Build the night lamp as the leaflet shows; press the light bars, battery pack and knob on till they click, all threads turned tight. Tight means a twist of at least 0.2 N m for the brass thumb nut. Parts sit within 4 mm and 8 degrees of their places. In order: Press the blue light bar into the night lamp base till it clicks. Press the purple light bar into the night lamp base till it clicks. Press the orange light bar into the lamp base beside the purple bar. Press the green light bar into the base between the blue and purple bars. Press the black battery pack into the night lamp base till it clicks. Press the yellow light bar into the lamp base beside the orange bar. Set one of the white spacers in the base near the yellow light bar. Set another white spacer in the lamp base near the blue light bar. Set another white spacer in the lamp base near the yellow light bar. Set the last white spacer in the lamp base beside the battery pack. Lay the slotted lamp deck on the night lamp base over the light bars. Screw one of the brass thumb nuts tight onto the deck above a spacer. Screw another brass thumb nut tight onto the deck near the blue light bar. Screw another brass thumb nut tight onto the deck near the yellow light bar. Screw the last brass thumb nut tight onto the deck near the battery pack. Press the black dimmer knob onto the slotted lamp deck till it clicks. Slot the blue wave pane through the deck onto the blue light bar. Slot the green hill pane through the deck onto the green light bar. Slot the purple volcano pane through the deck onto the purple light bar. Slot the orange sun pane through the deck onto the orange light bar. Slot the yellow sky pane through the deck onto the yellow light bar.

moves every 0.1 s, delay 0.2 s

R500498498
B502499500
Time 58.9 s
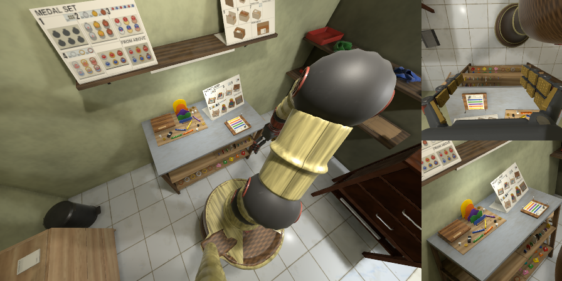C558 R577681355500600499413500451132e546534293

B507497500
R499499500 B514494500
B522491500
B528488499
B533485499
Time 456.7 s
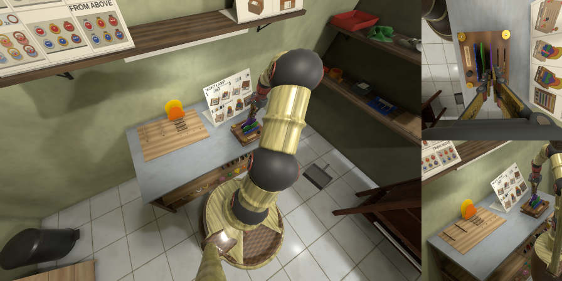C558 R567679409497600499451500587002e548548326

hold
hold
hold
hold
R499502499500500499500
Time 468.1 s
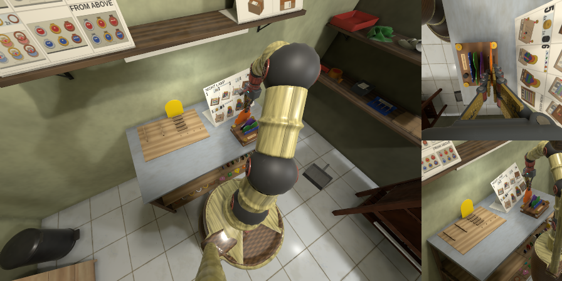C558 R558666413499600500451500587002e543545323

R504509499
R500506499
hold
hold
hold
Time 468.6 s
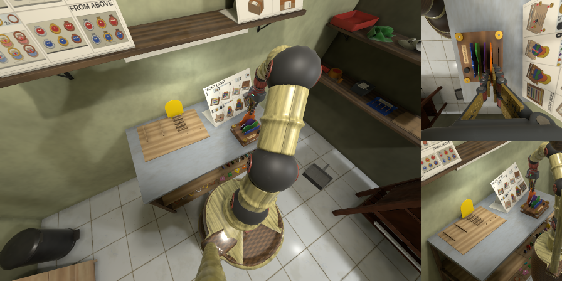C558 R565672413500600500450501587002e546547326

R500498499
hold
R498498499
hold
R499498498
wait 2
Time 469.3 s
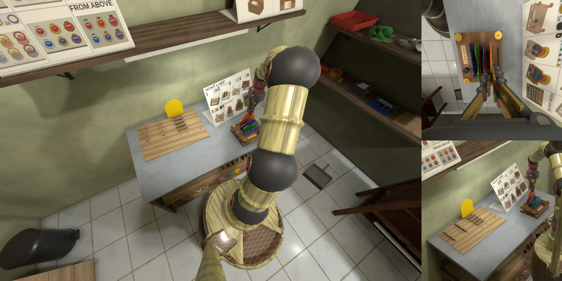C558 R564672414500600500450500587002e546547326

R501499498500500502500
R502499497499500503500
R503500498499500503500
R502502499499500502500
R500503499
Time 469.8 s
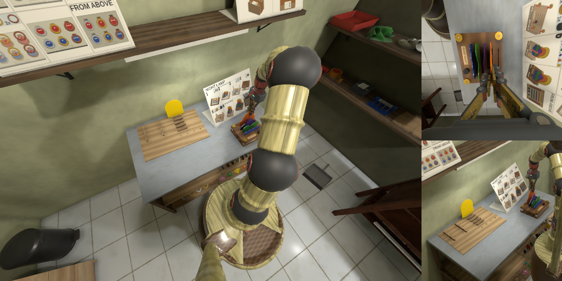C558 R565672413498600499450500587002e547547326

R499502500
R498502500
R498502501
R498503502
R498503502
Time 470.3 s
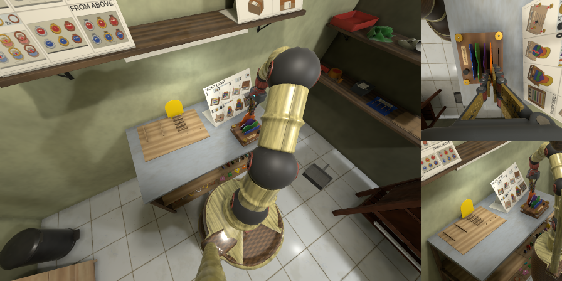C558 R565673414497600498450500587002e548549328

R499503502
R499503502
R501503500
R503504498502500500500
R501501496502500499500
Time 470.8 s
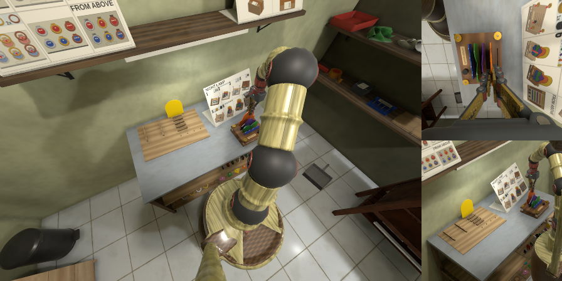C558 R565673416496600497451501587002e548550331

R499498495502500497500
R498499495502500496500
R498499497
R499499498
R499499499500500499500
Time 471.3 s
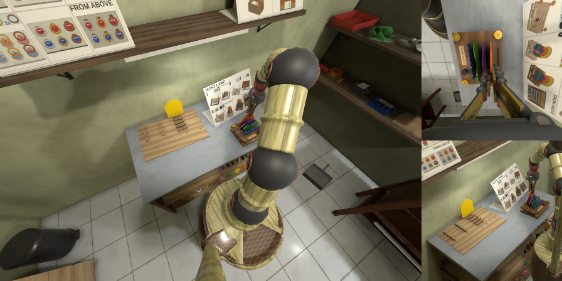C558 R565675414499600500451499587002e547549328

hold
R500498498
hold
hold
R500502499
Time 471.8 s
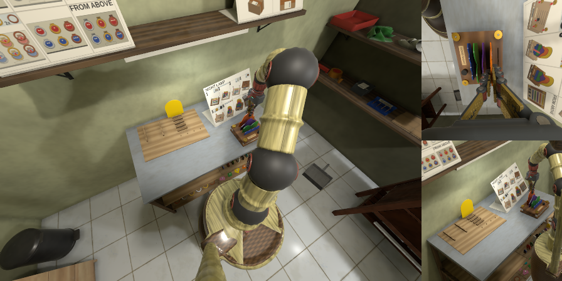C558 R565676414500600500451500587002e547548327

R500505499
R500506499
R500505499
hold
R500500498
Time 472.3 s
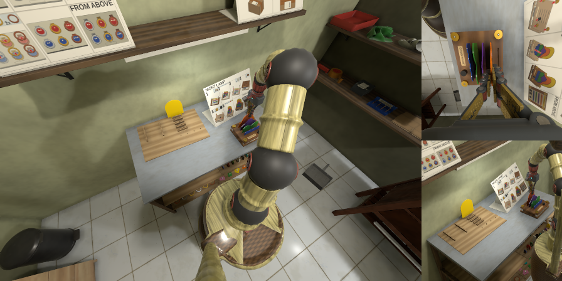C558 R565678414500600500451500587002e547549328

hold
hold
R500500499500500500510
R500500499500500500507
hold
hold
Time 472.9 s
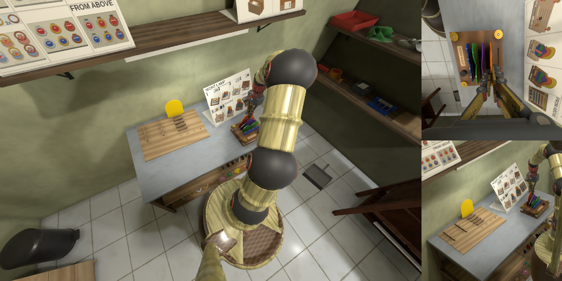C558 R565678414500600500451500587002e547550329

R500500498
hold
hold
hold
R499494498
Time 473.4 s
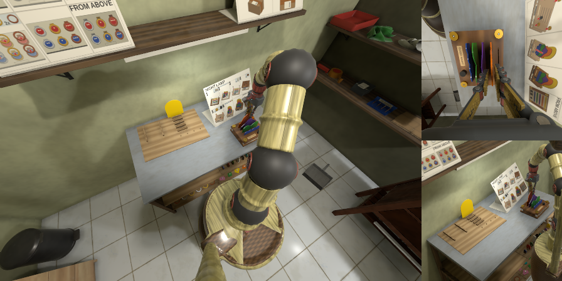C558 R565679414500600500451500587013e547550329

R498486498
R489482493
R476485485
R463490478500500500519
R453495473
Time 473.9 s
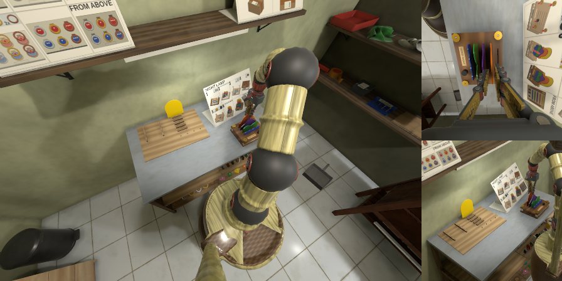C558 R563675413500600500451500587013e545548326

R447498470
R445498471
R444498475
R442499480
R440500489499501501500
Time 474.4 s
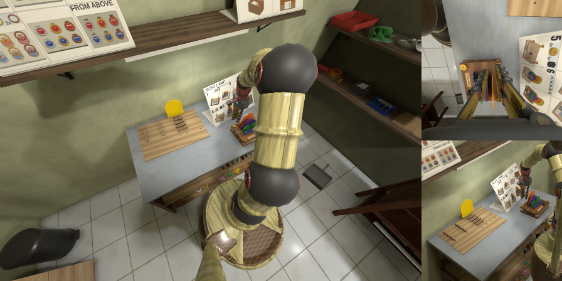C558 R535672398501600501451500587026e534540313

R439500499
R440499510500501501500
R443499520500501501500
R447499530
R453500538500501502500
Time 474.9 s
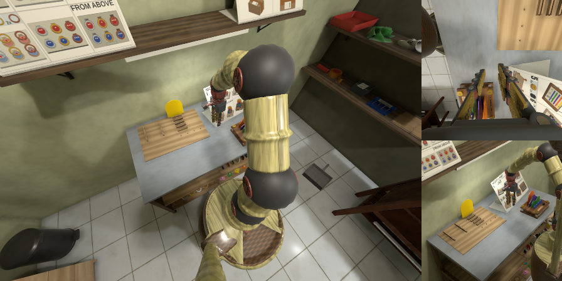C558 R503673397501600500452500588032e522542316

R458500545500502502500
R462500548
R465500550501501501500
R466500551
R466500551501501501500
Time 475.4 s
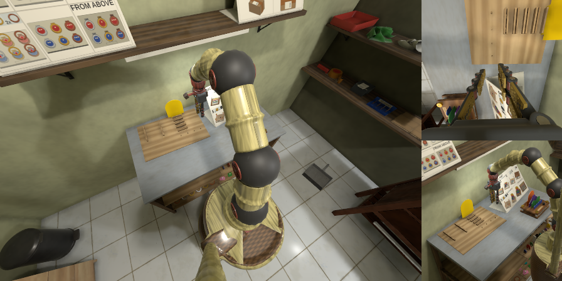C558 R482673417501600499454501589032e512552331

R466500551
R465500547502501501500
R462500539
R459499525
R456499507
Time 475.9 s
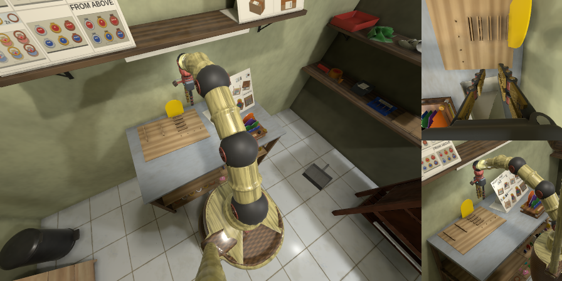C558 R463674443501600499455501589032e501573350

R457498492
R462498484
R470498485
R479498489500500501500
R487499493
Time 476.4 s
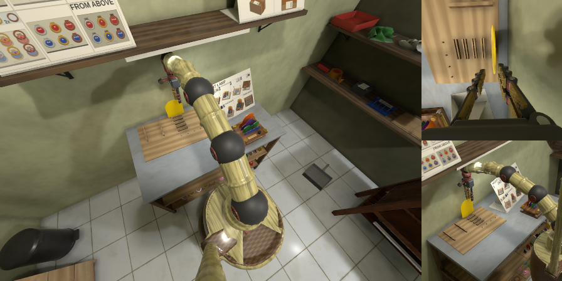C558 R440674447501600500456500590032e489585354

R493499495
R497499497
R500498498
hold
hold
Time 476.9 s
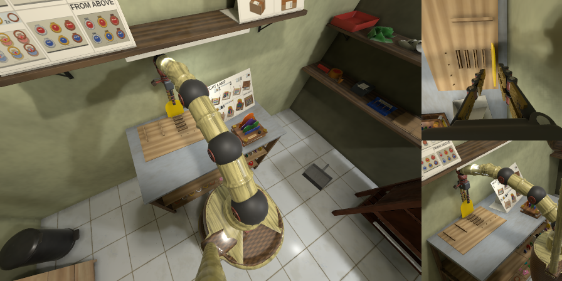C558 R432675443500600500456500590032e486586353

hold
hold
hold
R503498499
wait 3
R502504500500500500494
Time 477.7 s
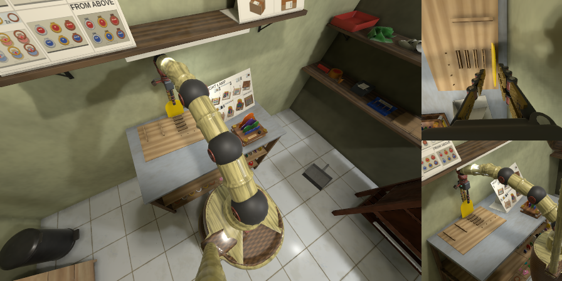C558 R433674443500600500456500590032e486585353

R502510500500501500489
R502512500
R502510499500500500486
R502506499
R502503499
R502500499
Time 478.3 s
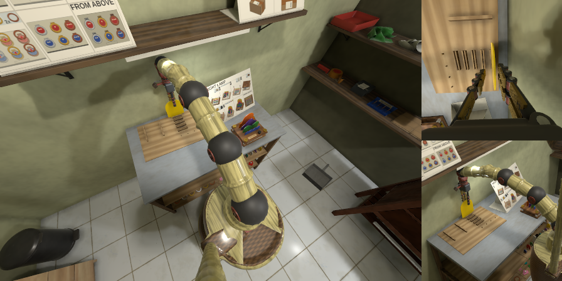C558 R433680443500600500456500590025e485588354

hold
hold
R502499499500500500482
hold
R501498499
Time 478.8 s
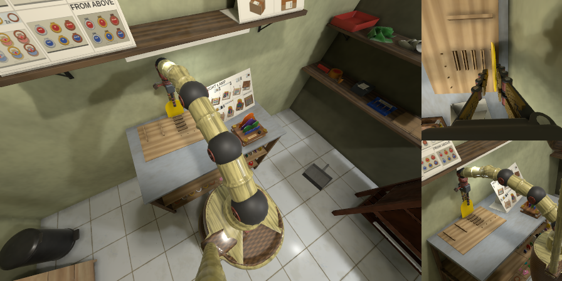C558 R433681443500600500456500590018e485588354

hold
hold
hold
hold
hold
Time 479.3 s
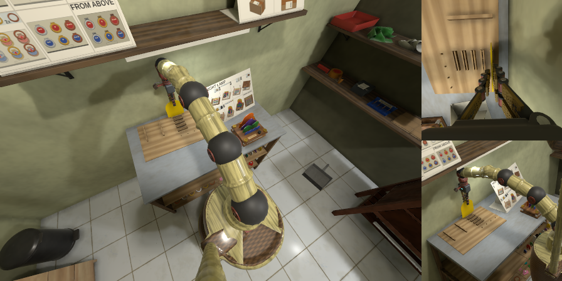C558 R433681443500600500456500590003e485588354

hold
hold
hold
R502495499
R502492499
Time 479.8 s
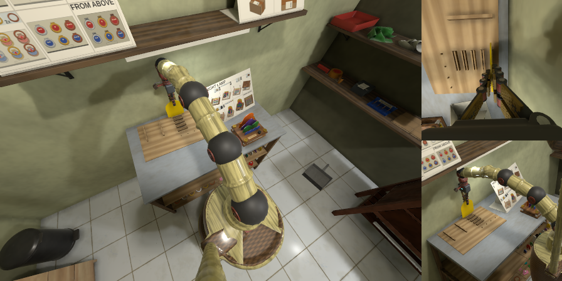C558 R433681443500600500456500590002e485588354

R502490499
R502490499
R502492499
hold
hold
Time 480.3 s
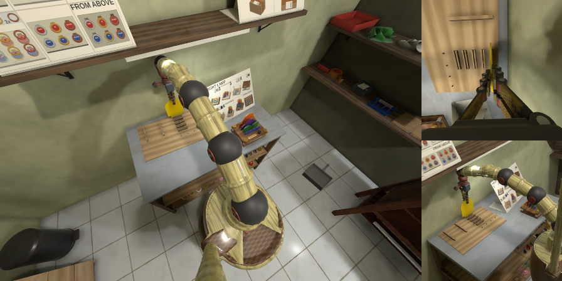C558 R433678444500600500456500590002e486587354

hold
R502493497
R505489495
R513490487
R521494478
R531496467
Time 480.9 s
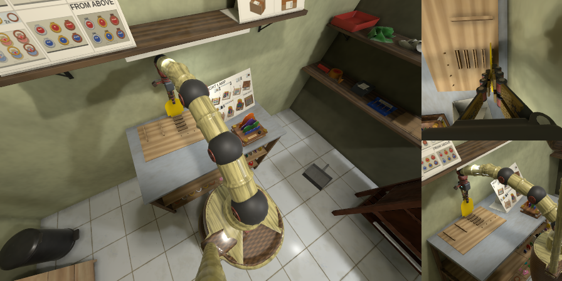C558 R434675442500600500456500590002e487582351

R538496459
R542496455
R544495456499499500500
R547495459
R549494463499499499500
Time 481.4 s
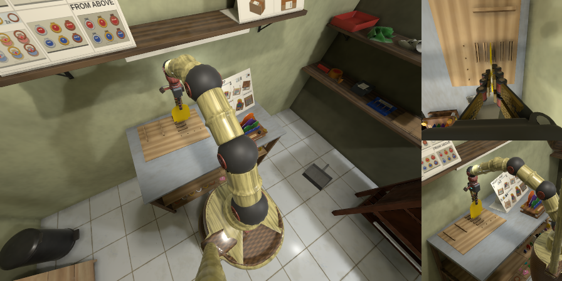C558 R450674425500600501456499590002e497563339

R552491467499498499500
R555489472
R557487477499499499500
R559485481499499499500
R560484486499498499500
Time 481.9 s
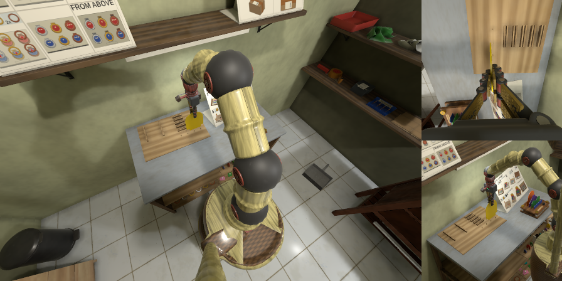C558 R476671406499600501454499589002e512547322

R561485489
R561486495
R562488500499499499500
R562490507
R561491513500499498500
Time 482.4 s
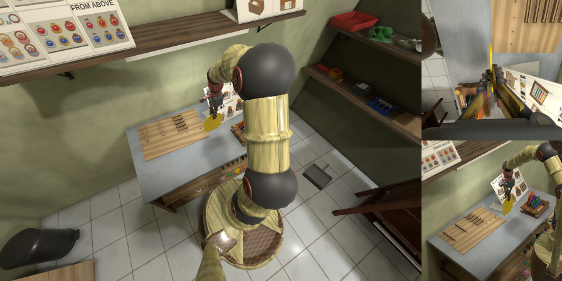C558 R508664399499600501452499588002e526539311

R560493520500499498500
R558496525
R557498528
R555498529
R547501525
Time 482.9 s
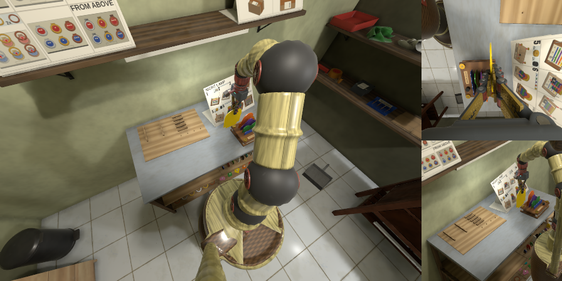C558 R540661407499600499450500587002e536540316

R536504519
R521508511
R510510505
R503509501
R500506500
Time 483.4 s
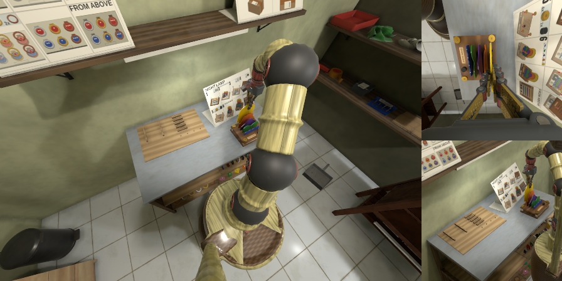C558 R561665418499600499450500587002e545547327

hold
R500499499
R500498499
hold
hold
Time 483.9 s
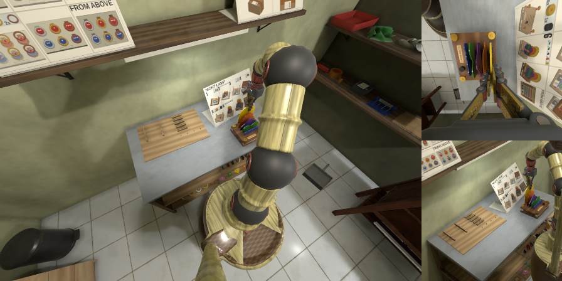C558 R562668419500600500450500587002e545548328

hold
R498498498
R497497498
hold
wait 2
R502499498500500502500
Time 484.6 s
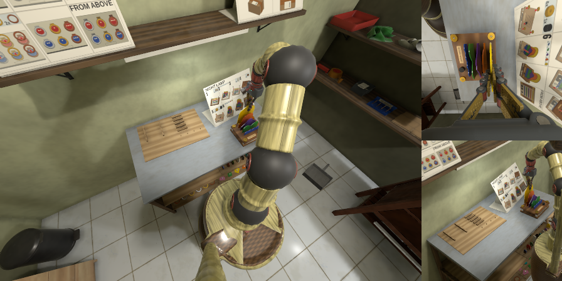C558 R561667419500600500450500587002e545548328

R503500497499500503500
R503501498
R502501500499500501500
R501502500499500501500
R500502500
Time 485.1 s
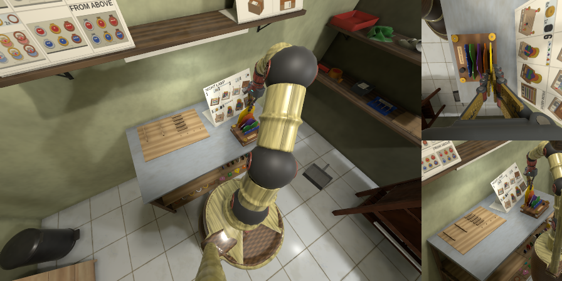C558 R562668418497600499450500587002e546548328

R499501500
R498502500
R498502501
R498502502
R498502502
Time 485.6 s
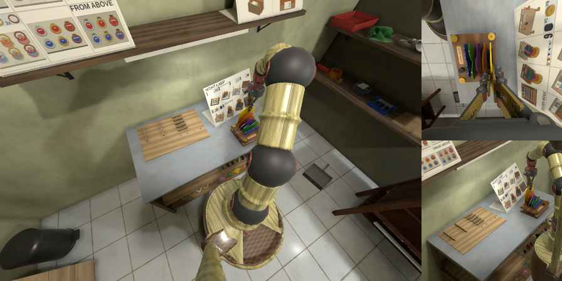C558 R562669420497600497450501587002e547549331

R499502502
R501503500
R503503497502500500500
R501500495502500499500
R499498494502500498500
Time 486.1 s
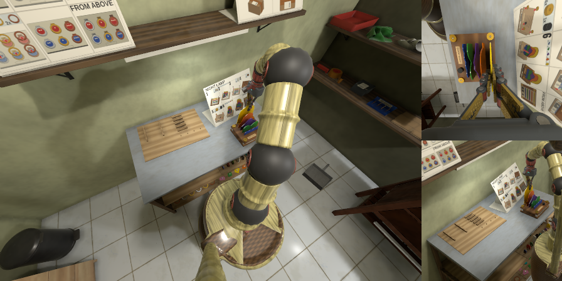C558 R562670421497600497450501587002e547550331

R497499495502500497500
R497500496501500497500
hold
hold
hold
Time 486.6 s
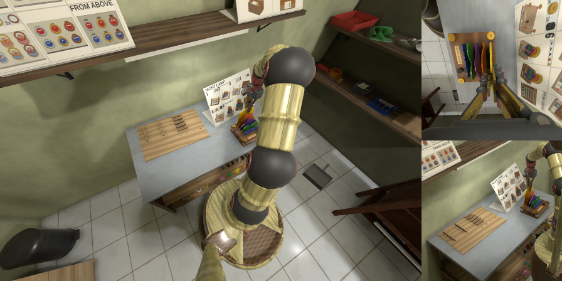C558 R562671419500600500451500587002e546549329

hold
hold
hold
hold
hold
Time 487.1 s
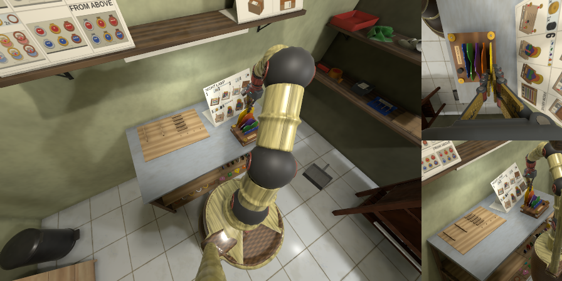C558 R562671419500600500451500587002e545549329

hold
R499502498
R499505498
R499506498
R500505498
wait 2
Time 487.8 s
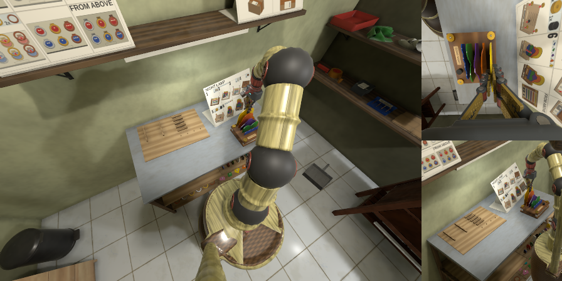C558 R562673419500600500451500587002e546550330

R500499498500500500510
R500499498500500500507
hold
hold
hold
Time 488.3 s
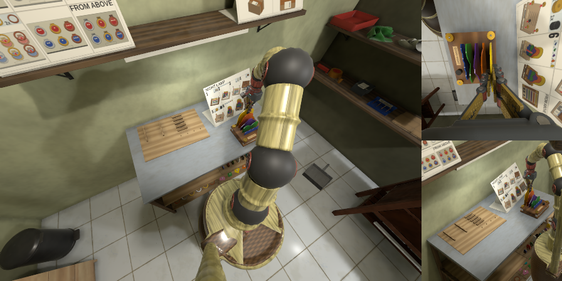C558 R562674419500600501451499587002e546550330

hold
R499497499
R500491499
R502482500
R507472503
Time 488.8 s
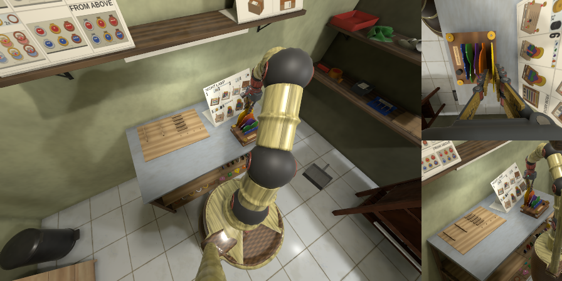C558 R562674419500600500451500587013e545549330

R514468506
R528474514
R541484522
R547494526
R545497521
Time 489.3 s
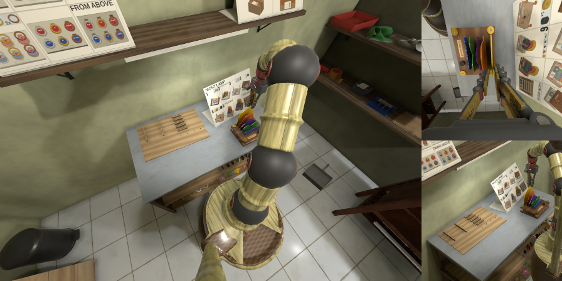C558 R571661424500600501451499587013e551550332

R531494496500500499500
R514488471
R498485459
R491488461
R490494471
